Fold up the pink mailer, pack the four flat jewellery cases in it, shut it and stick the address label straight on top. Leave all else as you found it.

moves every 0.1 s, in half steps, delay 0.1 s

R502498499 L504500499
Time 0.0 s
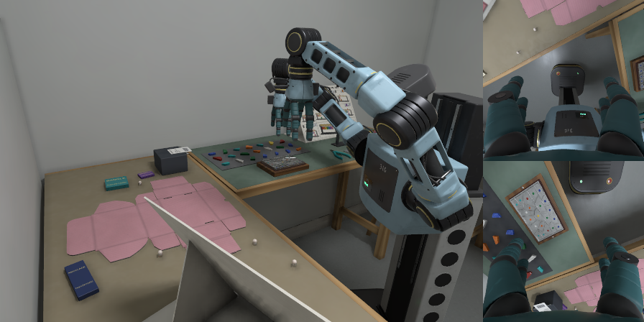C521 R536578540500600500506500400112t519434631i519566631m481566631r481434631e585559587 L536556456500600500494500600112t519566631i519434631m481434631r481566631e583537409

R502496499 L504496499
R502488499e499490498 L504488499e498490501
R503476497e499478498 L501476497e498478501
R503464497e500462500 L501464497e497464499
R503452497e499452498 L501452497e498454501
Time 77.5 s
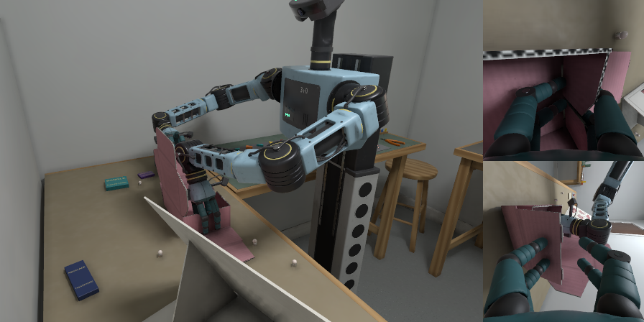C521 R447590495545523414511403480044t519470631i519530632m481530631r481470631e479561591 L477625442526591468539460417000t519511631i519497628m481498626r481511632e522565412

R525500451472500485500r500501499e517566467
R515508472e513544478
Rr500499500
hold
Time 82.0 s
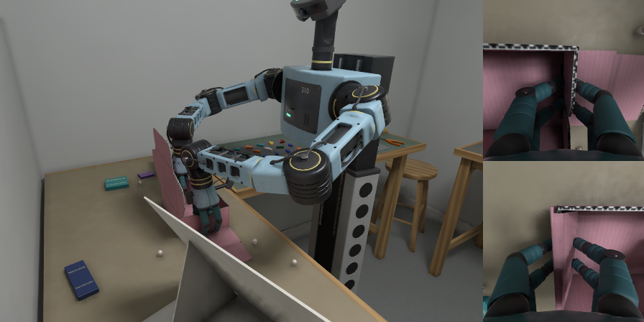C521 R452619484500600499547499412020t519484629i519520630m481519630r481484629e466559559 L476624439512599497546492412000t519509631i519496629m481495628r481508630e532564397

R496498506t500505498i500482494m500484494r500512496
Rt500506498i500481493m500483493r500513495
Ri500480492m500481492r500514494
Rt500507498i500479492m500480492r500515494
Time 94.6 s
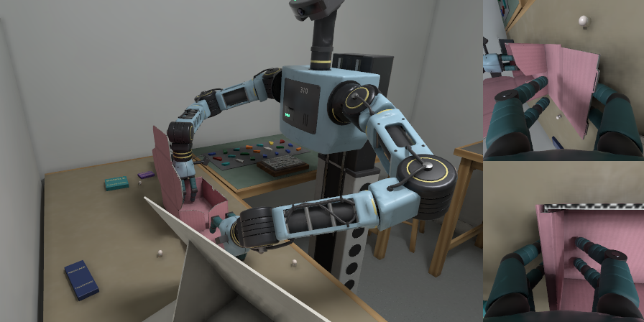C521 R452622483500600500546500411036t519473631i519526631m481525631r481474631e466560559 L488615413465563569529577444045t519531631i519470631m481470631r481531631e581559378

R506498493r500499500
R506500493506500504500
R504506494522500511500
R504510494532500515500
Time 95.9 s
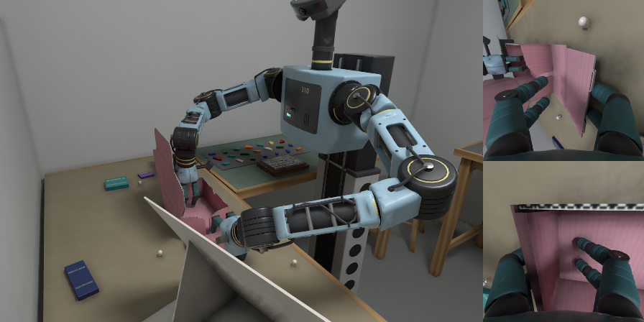C521 R453623481492599514545516412037t519472631i519525630m481526630r481472631e466560549 L488615413465563569529577444044t518530631i519470631m481470631r481531631e581560378

Ri500507502m500506502 L493438516517498510500
L487412527528498515500r500499500
Ri500508503m500507503 L481404538535500518500t501499499
L473410552541500520500
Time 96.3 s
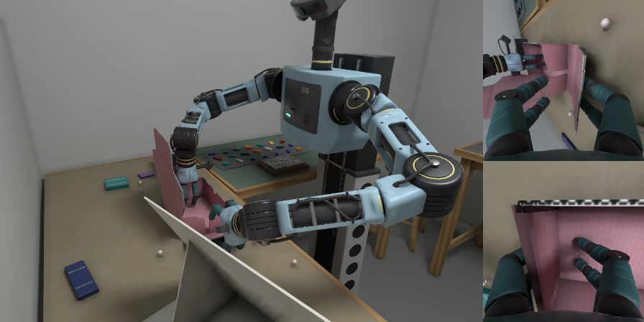C521 R453623481492599514545516412038t519472631i519526630m481526630r481472631e466560549 L487605415461554575524584452045t518531631i519470631m481470631r481531631e582558378

Ri500509503m500507503 L467420563546500522500e489518504
Ri500509502m500508502 L461434574548500524500t500498500
L458448582549500525500r500498500
Ri500510502 L458466582547500524500e470580534
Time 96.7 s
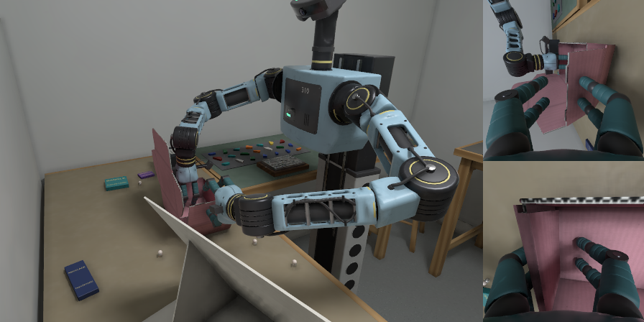C521 R453623481492599514545516412038t519472631i519526631m481526631r481472631e466560549 L482593424456532584514595472044t519530630i519470631m481470631r481531631e581561378

L462482576543500521500r500499500e473594545
Rm500509501 L472498554530500516500e481582544
Ri500511502 L485506532t500500501e490556534
L493508514t500501500r500501500
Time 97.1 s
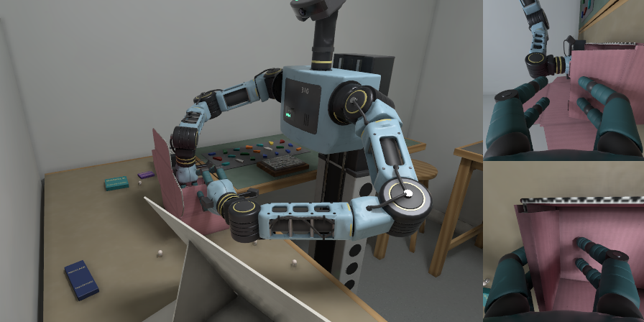C521 R453623481493599514545516412039t519472631i519526631m481527631r481472631e466560549 L476588437455503589501600497043t519529631i519470631m481470631r481530631e576574384

Ri500511501m500509501 L498506505502498499500
Lt500502500
hold
Ri500511502m500509502 L499500503500500500500
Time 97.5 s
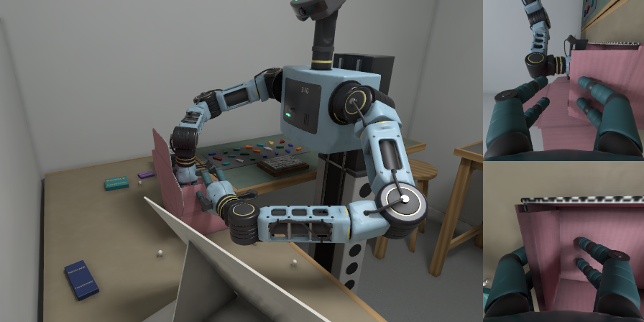C521 R453623481493599514545516412039t519472631i519527631m481527631r481472631e466560549 L475589438454502589501600498043t519529631i519470631m481470631r481529631e576577387

Lt499503500
Ri500512502 L500510500t499503501
Rm500510502 L504534490500498500500r500501501e509522516
L508552484497496499500e516532524
L509554485489496494500e516526517
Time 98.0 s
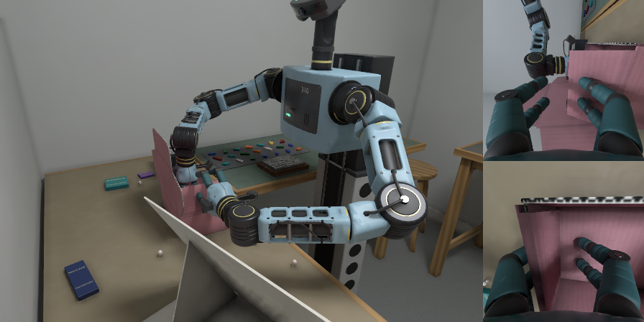C521 R453623481492599514545516412039t519472631i519527631m481528631r481472631e466560549 L476590438454502589501600498044t518530631i519470631m481470631r481530631e576578387

L506542493478498487500
Ri500512502 L500526500461500479500t501503500r500499499
L498514505451500475500
Ri500513503 L496512506443500471500
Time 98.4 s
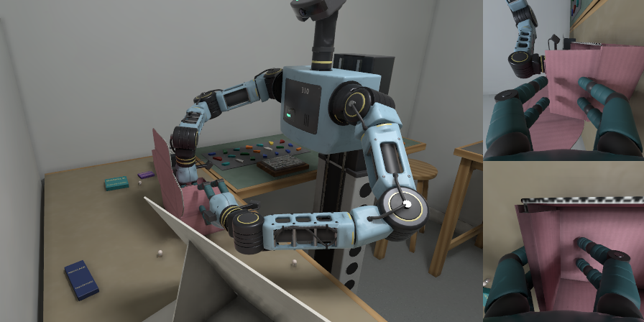C521 R453623481492599514545516412039t519472631i519527631m481528631r481472631e466560549 L477598435453513587506599488043t518529631i519470631m481470631r481530631e578580388

L498512505445498470500
Rm500510502 L497520503450498473500t500499500
Ri500513502 L497528503456498477500
L495534509462500481500t500498500i500501501
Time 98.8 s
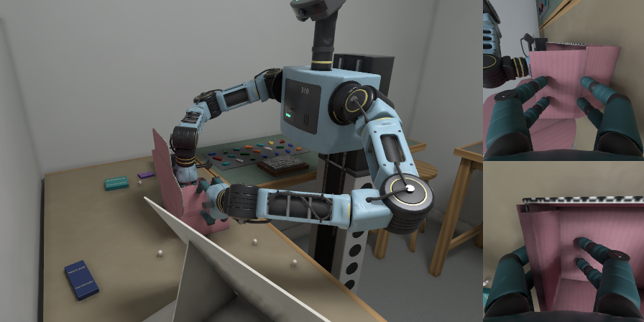C521 R453623482493599514545516412040t519472631i519528631m481528631r481472631e466560549 L477601436458547578522588459046t519532631i519469631m481470631r481530631e575571382

L491534515462500481500
L486528525456502477500
L483522528448500472500
L484516526440500468500i500504500
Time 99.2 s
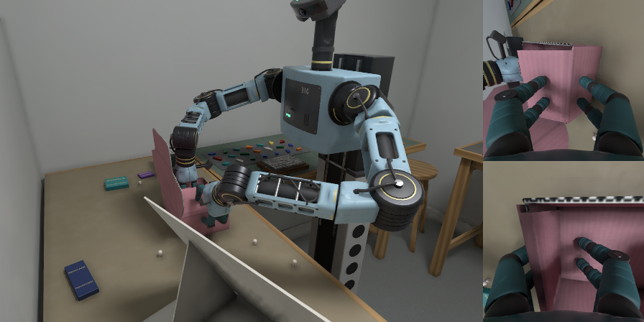C521 R453623482493599514545516412040t519472631i519528631m481528631r481472631e466560549 L476607438465567565532574441046t519530631i519468632m481470631r481530631e568569382

L487516520435498466500e397478522
L490520517435500466500
L491528515435500466500
Ri500514502 L492536512437500467500i500499500
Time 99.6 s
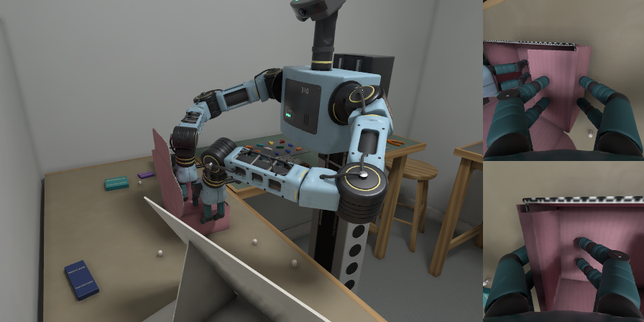C521 R453623482493599514545516412040t519472631i519528631m481528631r481472631e466560549 L474610441480590538543543420042t519530631i519472631m481470631r481530631e552566385

L494534511445500470500
L497524508462500481500
L499512503481500490500
Lt499499499i500499499
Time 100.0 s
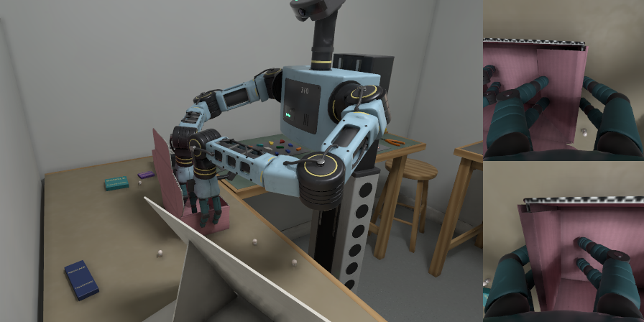C521 R453623482493599514545516412040t519472631i519528631m481528631r481472631e466560549 L473615442495599510547511413044t519530631i519471631m481470631r481530631e537564393

L502504499t499499500r500500501
hold
Li500499500r500497500
L500512500497502497500r500495500
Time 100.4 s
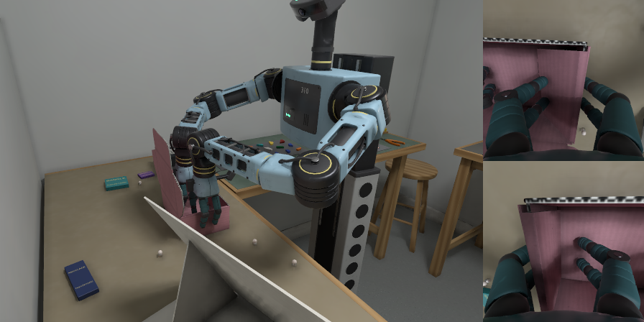C521 R453623482493599514545516412040t519472631i519528631m481528631r481472631e466560549 L473616442497600504548505412044t518530631i519470630m481469631r481530631e536564394

L499520498491506495500t501500500r500495500
L500524496491506495500t501496499i500505500m500506499r500495499
L504522494t500494499i500509499m500509499r500492498
L505516491m500508499
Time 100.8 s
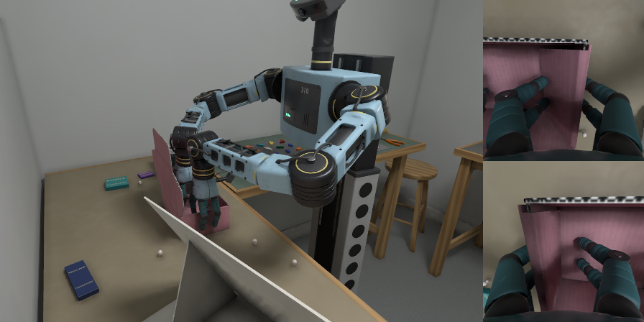C521 R453623482493599514545516412040t519472631i519528631m481529631r481472631e466560549 L473618441499600500546501411041t519528631i519471630m481472630r481527631e535564395

L506510489t500496499i500506499m500506499r500493498
L506504489t500494499i500509498m500509498r500490498
Rm500508502 L506500489t500493499i500510498m500511498r500489498
Ri500513501m500508501 L506498489t500493499i500511498m500511498r500490498
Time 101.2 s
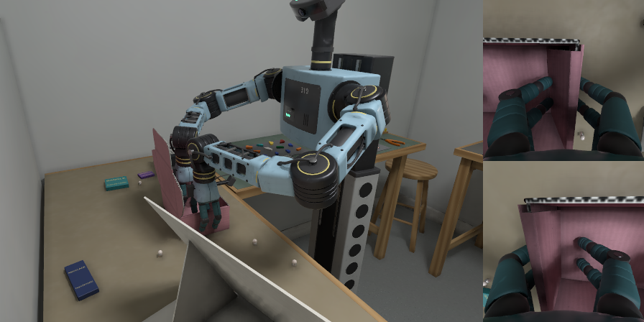C521 R453623482493599514545515412040t519472631i519528631m481529631r481472631e466560549 L474620440499600500545500411027t518521630i519478630m481478630r481519629e536565395

Lt500493499i500511497m500512497r500489497
L503498492t500494499i500512497m500512497r500489497
Li500513496m500514496r500488496
Ri500512502 Lt500495498i500515495m500516494r500487495
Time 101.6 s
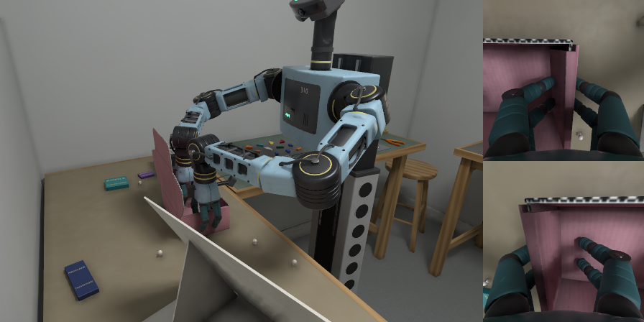C521 R453623482493599514545515412041t519472631i519529631m481529631r481472631e466560549 L475619439499600500545501411020t518516629i519480630m481480630r481516629e537565394

R501500497500500500500 L501500497t500494498i500517494m500517494r500487495
Rm500507502 Lt500493497i500518493m500518493r500485494
L500500500i500518493m500519492r500484493
Ri500508501m500503501 Lt500491496m500519492r500482492
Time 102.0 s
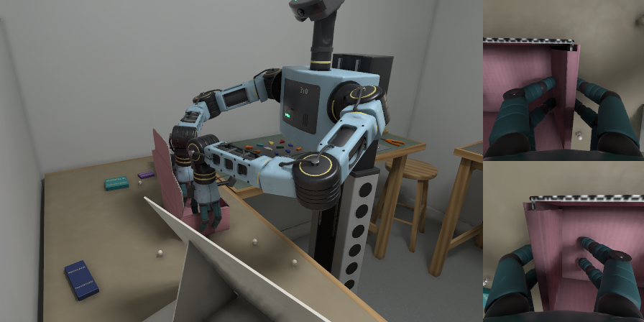C521 R452623481493599513546515412045t519472631i519533632m481533632r481472631e466560550 L474619438500600500545501411018t518516629i519482630m481482630r481516630e537565394

Ri500505501m500501500 Lt500490496i500518492m500519492r500481491
Ri500504500m500499500 Lt500490496r500480491
Ri500503500 Lt500490496m500515493r500480490
Ri500502500m500498499 Lt500489496i500514494m500515493r500479490
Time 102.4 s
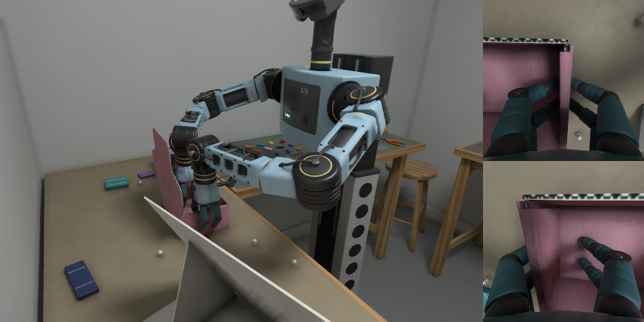C521 R453622481493599513546515412045t519472631i519533632m481533632r481472631e466560549 L475620438500600500546500411005t518512627i519491627m481491627r481511628e537565394

R502510506503500501500m500498499 L503498503t500488496i500515494m500516493r500478489
R503518507505502502500i500501500m500497499 L504498500t500488495i500516492m500518491r500477488
R504522509506502504500i500501500 L506498498t500488495i500518491m500519490r500477487
Ri500499501m500498500 L506496498t500487494i500520489m500521488r500476486
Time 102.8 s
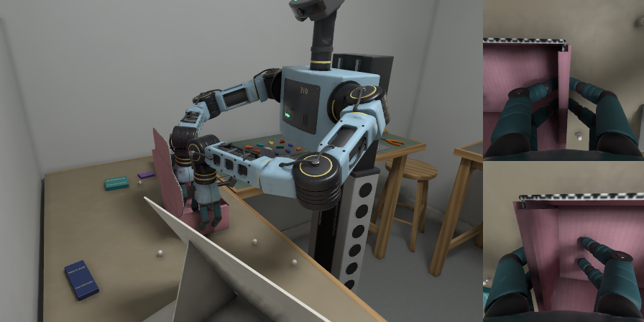C521 R453623481493599514545516412044t519472631i519532631m481530631r481472631e466560549 L475620438500600500545501411004t518510628i519490628m481490628r481510628e537565393

Ri500499501m500498500 Li500522488m500522488r500475485
Rt500502499i500498500m500497499r500503499 L503494497t500487493i500523486m500524486r500474484
Rt500506498i500492499m500491498r500510497 Lt500486493i500524486
Rt500510498i500485498m500485497r500515496 Lt500486492i500525484m500526484r500473482
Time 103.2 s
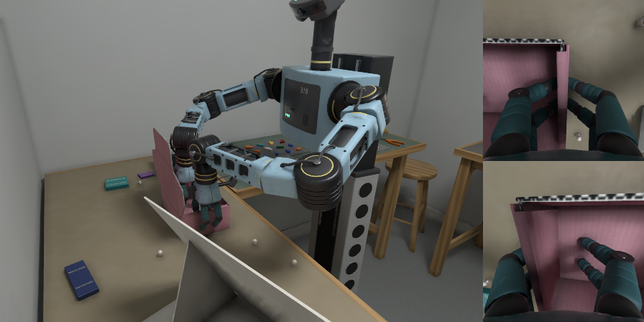C521 R453623481493599514544516412043t519472631i519532630m481529631r481472631e466560549 L475620438500600501546501411003t518509628i519490628m481490628r481509628e538565393

Rt500510498i500482498m500485497r500517496 Lt500485492i500526484m500527483r500472481
Rt500507499i500485499m500492498r500513497 Li500527483r500471480
Rt500505500i500494501m500498500r500509499 Lt500484491i500528482m500528482r500470479
Rt500501501i500505503m500503502r500504500 Lt500483490m500529481r500469478
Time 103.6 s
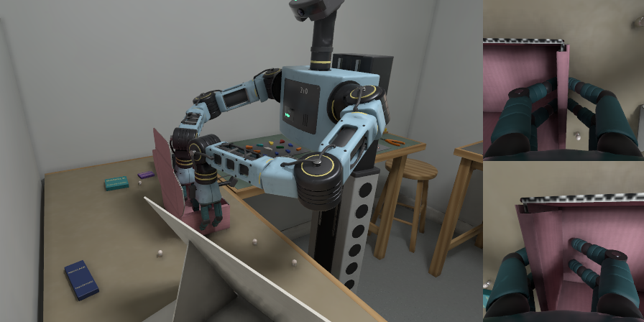C521 R452624482492599515544517412023t519479629i519519627m481515628r481480629e466560549 L475619438500600500546500411003t518509628i519490628m481490628r481509628e538565393

Ri500510503m500506502r500501500
Rt500499500i500511503m500507502r500501500
Rt500499500m500508502r500499500
Rt500498500 Lt500489494i500520489m500520489r500478487
Rt500501500i500507503m500506502r500501500 Lt500497499i500505498m500505498r500495498
Rt500497501i500508504m500510504r500497501 Lt500501500i500498500m500498500r500501500
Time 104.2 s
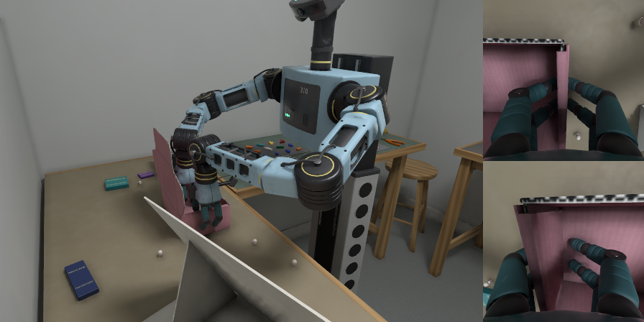C521 R452624482491598516544518412023t519478630i519517627m481515628r481479630e466560549 L475619438500600500545500411004t518510628i519490628m481490628r481509628e538565393

Rt500494501i500513505m500516504r500493501 Lt500503500i500496500m500497500r500503500
Ri500516505m500519504r500493501 Lt500507500i500493500m500493500r500507500
Ri500518505m500521504r500495500 Lt500512501i500489501m500489501r500512501
Ri500520504m500521503 Lt500510502i500491502m500490502r500511502
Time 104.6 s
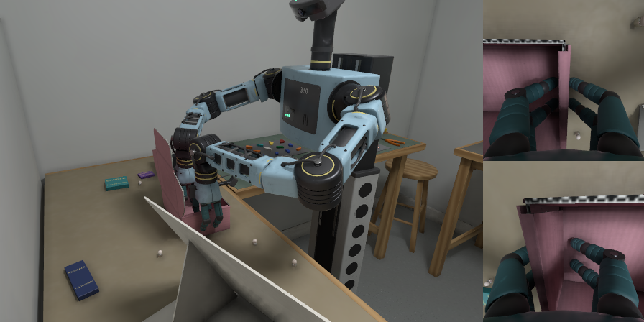C521 R452624482491598516544518412028t519473631i519517628m481517629r481474631e466560549 L475619438500600500545500411012t518514628i519486628m481486628r481513629e538565393

Ri500522504m500522503 Lt500506502i500493502
Ri500523504m500522503 Lt500503502
Ri500523503m500521503 Li500498501m500498501
Ri500524503m500521503
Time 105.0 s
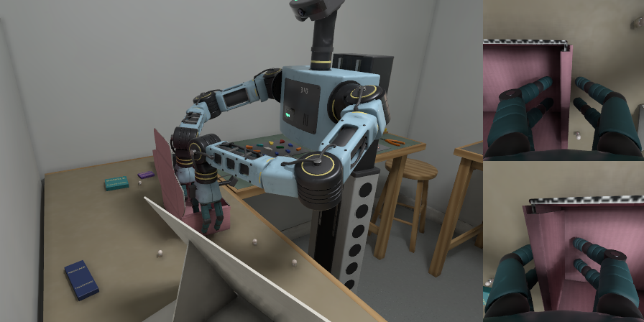C521 R452623483491598516544518412032t519472631i519521630m481524630r481472631e466560549 L475619438500600500545500411032t518524631i519476630m481476630r481524631e538564393

Ri500525503m500522503 Lr500501500
Ri500526502m500522502
Ri500524502m500521502
Ri500522501
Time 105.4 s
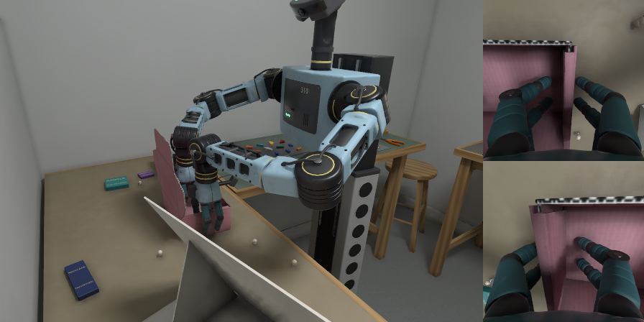C521 R452623482491599515544517412039t519472631i519528631m481530631r481472631e466560549 L476619438500600500545500411033t518525631i519475631m481475631r481525631e538565393

Rm500516501
hold
Ri500518501m500513501 L499478498
Ri500517501 L499448498
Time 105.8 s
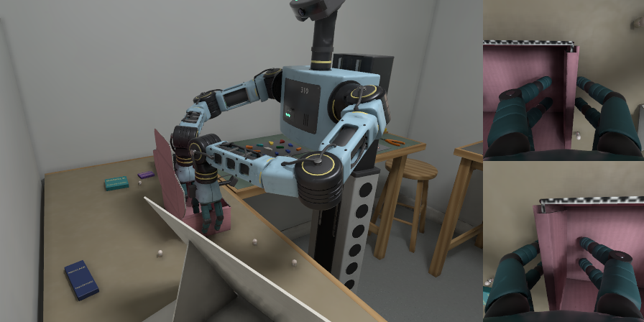C521 R452623483492599514545516412042t519472631i519531631m481532631r481472631e466560550 L476619438500600500545500411033t518525631i519475631m481475631r481525631e538565393

Rm500511502 L497420497
Ri500516502 L497408497499500498500
Ri500515502m500510502 L503428481
Rm500509502 L511458463
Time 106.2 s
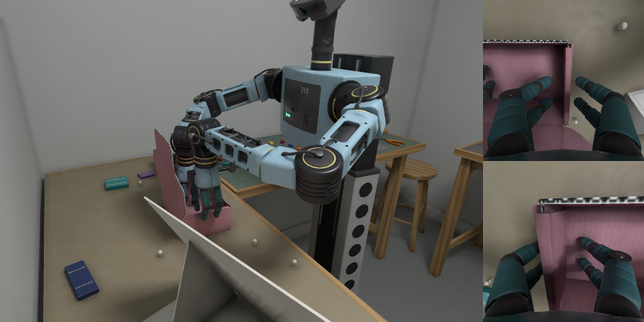C521 R452623482492599514545516412042t519472631i519530631m481532632r481472631e466560550 L475606438499600500545500411033t518525631i519475631m481475631r481525631e537561392

Ri500515501m500509501 L514490460
Ri500514501m500508501 L510508472
L506516487
Rm500508501 L501520497
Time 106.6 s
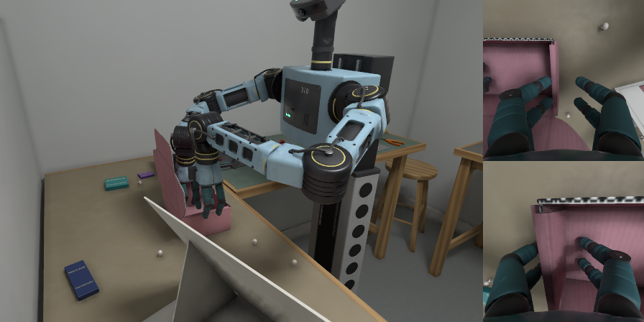C521 R453623482492599514545516412041t519472631i519530631m481531632r481472631e466560550 L477604432500600500545500411033t518525631i519475631m481475631r481525631e539559389

Ri500514502m500507501 L500520500
L500518500
Rm500506501 L500514500
Ri500513502 L499514498
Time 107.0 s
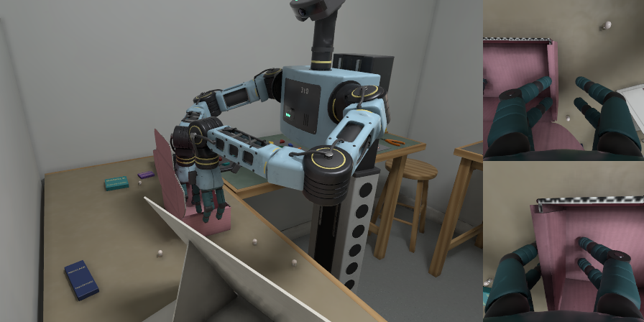C521 R453623482492599514545516412041t519472631i519529631m481531631r481472631e466560550 L477606432500600500545500411033t518525631i519475631m481475631r481525631e540560389

Rm500505501 L499512498
hold
Rm500504501
Ri500512502 L501506497
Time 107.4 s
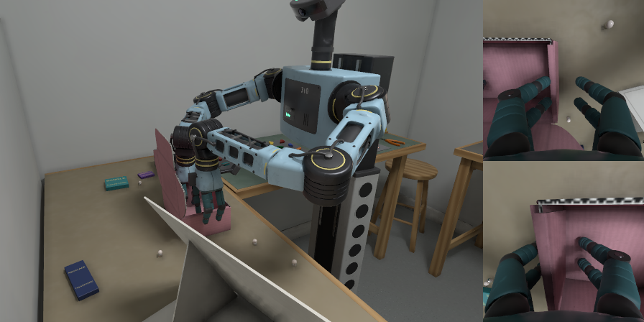C521 R453623482492599514545516412040t519472631i519529631m481530631r481472631e466560549 L477608432500600500545500411035t518525631i519474631m481474631r481525631e540560390

Rm500503501 Lm500502500
hold
Rm500503501 Li500503500m500503500
Rm500502501
Ri500512502 L501500497m500504500
L500492500i500504500
Rm500501501 L500482500
Ri500512502 L499474503i500505500m500505499
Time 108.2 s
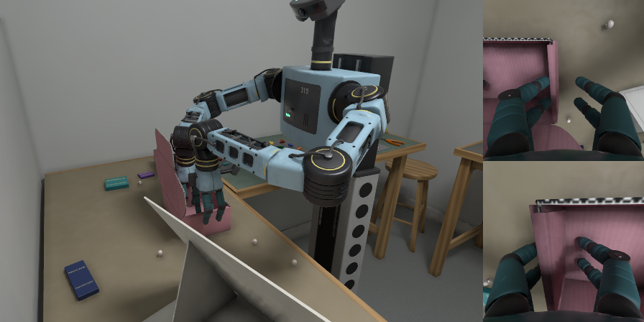C521 R453623482492599514545516412040t519472631i519529631m481530631r481472631e466560549 L477608432500600500545500411036t518525631i519473631m481473632r481525631e540560390

L498472501
Rm500501501 L501480497i500501500m500501500
L502490495i500498500m500498500
Ri500512501 L504502494
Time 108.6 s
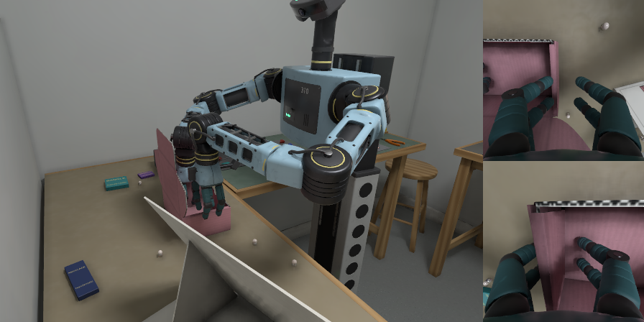C521 R453623482492599514545516412039t519472631i519528631m481529631r481472631e466560549 L477604432500600500545500411031t518525631i519477631m481477631r481525631e539559389

Rm500501500 L501512497
L499518498
L500520500
Ri500513502m500500501 L500518500
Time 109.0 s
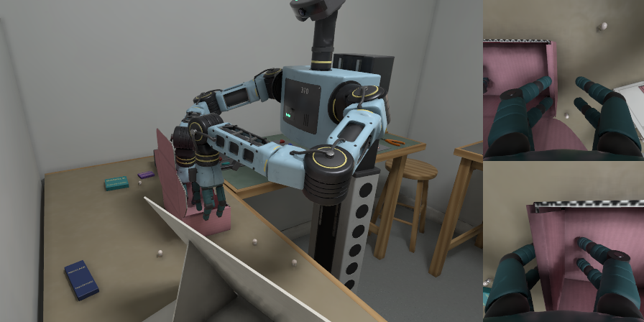C521 R453623482492599514545516412039t519472631i519528631m481529631r481472631e466560549 L478605432500600500545500411033t518525631i519475631m481475631r481525631e540559389

L500516500
L500516500
L500516500
Li500499500
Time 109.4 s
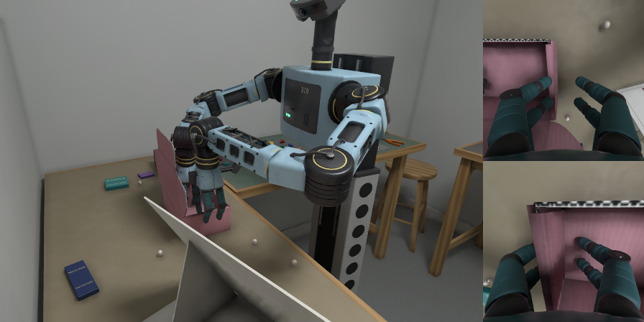C521 R453623482492599514545516412039t519472631i519528631m481529631r481472631e466560549 L477606432500600500545500411033t518525631i519476631m481476631r481525631e540560389

Rm500499501
hold
Li500498501m500498501
Rm500498501
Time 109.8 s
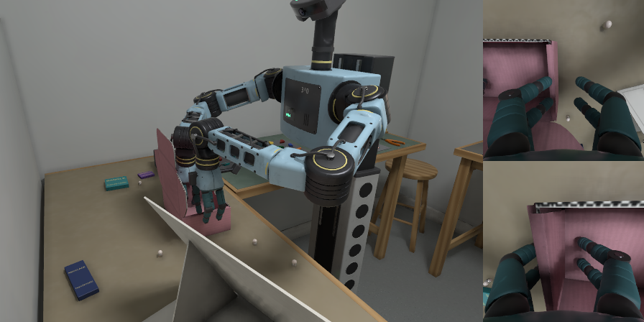C521 R453623482492599514545516412039t519472631i519528631m481529631r481472631e466560549 L477607432499600501545501411033t518525631i519476630m481476630r481525631e540560389

Li500498502m500498502
hold
Li500498502
Rm500498501
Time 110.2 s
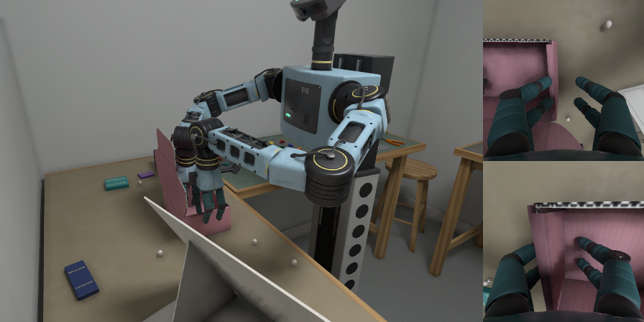C521 R453623482492599514545516412039t519472631i519528631m481529631r481472631e466560549 L477607432499600501545501411033t518525631i519476631m481475631r481525631e540560389

Ri500513503 Lm500498501
R500518504504500500500t500502500i500506503m500495501r500503500
R499514509499500496500t500506499i500495500m500492499r500507499 L500500500i500497501
R495510515489500494500t500514496i500481494m500480494r500520494 L500482500
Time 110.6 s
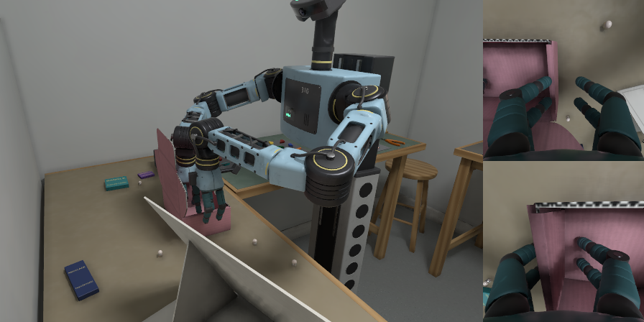C521 R453623482492599514545516412037t519474631i519527631m481528632r481473631e466560549 L477607432500600501545501411034t518525631i519475631m481473632r481525631e540560389

R492504523483500490500t500501500i500499500m500497500r500501500 L506444500i500500501
R491492525478500489500t500496501i500501501 L519406499m500502500e497460488
R497446519482500492500i500508503m500508502 L553400492498504501500i500502499e525440466
R500396511i500504501 L589418479500506500500i500502499m500502499e558442451
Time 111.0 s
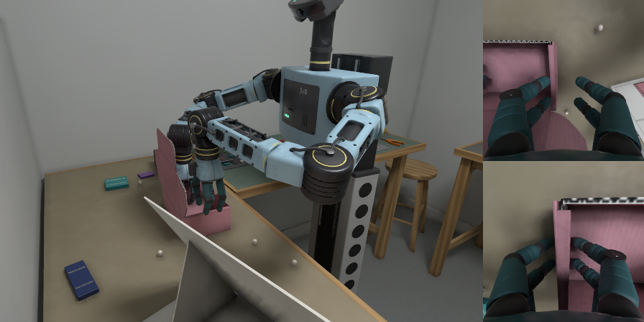C521 R451623484498600504546504411030t519477631i519523631m481522631r481478630e466561556 L478598431500600500545500411036t518525631i519473632m481473632r481525631e540558388

R506358509i500501500 L619444469500508500500
R511346517500502500500t500499500 L629458463501508497500
R529368551 L634462463501508497500
R548400593501506497500 L631464466500508496500
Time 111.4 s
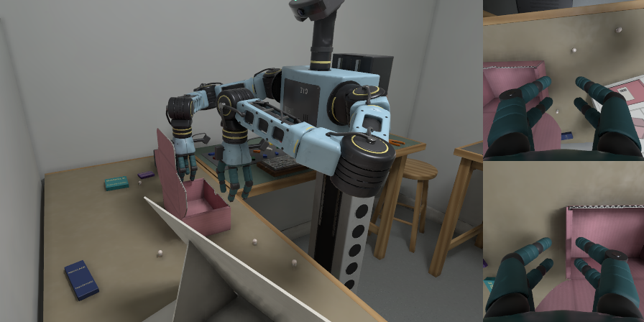C521 R452604486499600500545501411034t519475631i519525631m481525631r481476631e465554561 L494588427498600500542500409034t518525631i519475631m481475631r481525631e552550380

R564430625501508497500 L601472477
R574446640501508497500e544470629 L558484489
R576452644502508499500
R574456640503508497500
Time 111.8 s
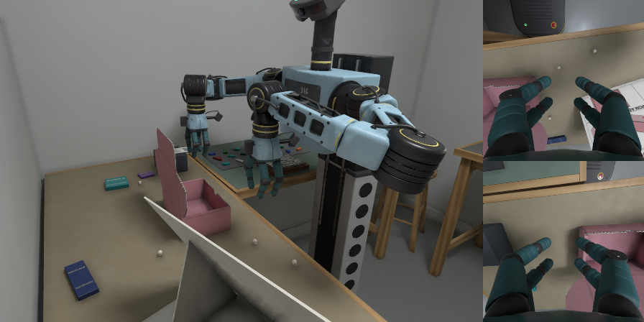C521 R462588506498600499542500409034t519475631i519525631m481525631r481476631e468548578 L512583423499600500539500408034t518525631i519475631m481475631r481525631e569546375

R556468607503506497500
R534482562
hold
R504498505 L502500499
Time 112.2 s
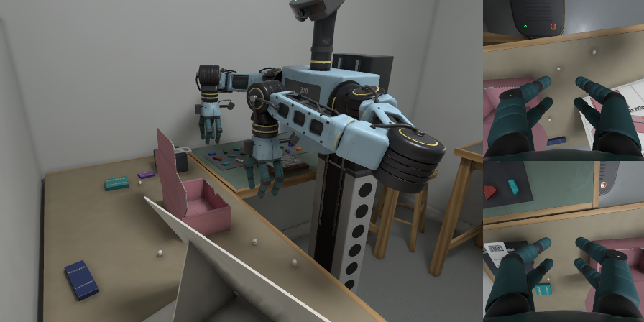C521 R470583522499600500539500408034t519475631i519525631m481525631r481476631e479543596 L512583423500600500539500408034t518525631i519475631m481475631r481525631e569546375

hold
hold
hold
hold
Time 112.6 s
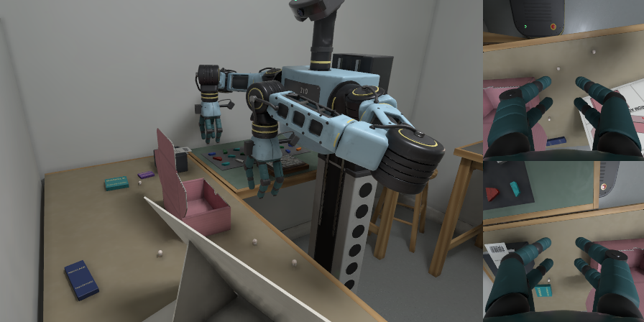C521 R471583522500600501539501408034t519475631i519525631m481525631r481476631e479543597 L512583423501600500539500408034t518525631i519475631m481475631r481525631e569546375

L503498501
hold
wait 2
B500500498
L503500501 B501501490
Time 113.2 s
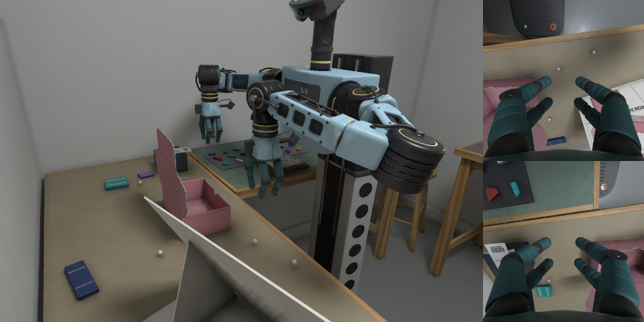C521 R471583522500600501539501408034t519475631i519525631m481525631r481476631e479543596 L512583423501600500539500408034t518525631i519475631m481475631r481525631e569546375

B502503478
B503505464
B504507452
B505508441
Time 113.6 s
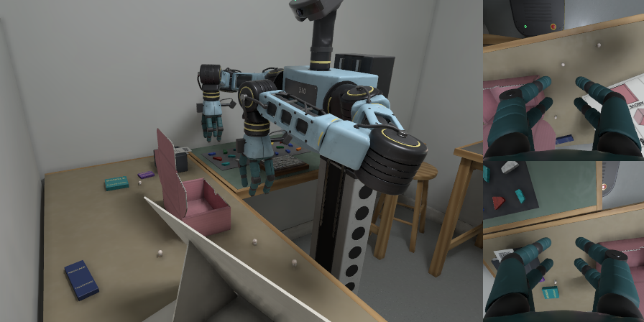C521 R472583528500600501532501405034t519475631i519525631m481525631r481476631e484543600 L506583426500600500532500405034t518525631i519475631m481475631r481525631e561546374

B506509433
B506509426
B506510422
B507511420
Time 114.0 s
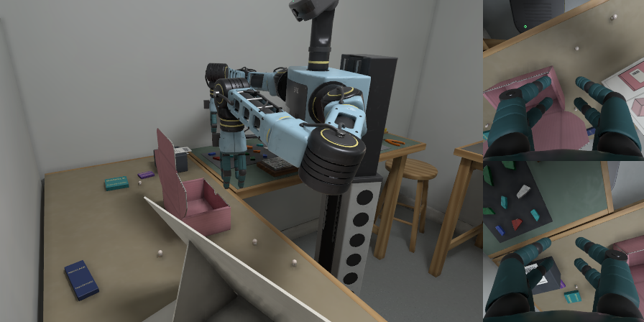C521 R478583543500600501513501401034t519475631i519525631m481525631r481476631e503543610 L491583436501600500513500401034t518525631i519475631m481475631r481525631e537546374

B507511420
B507510423
B506509429
B505508437
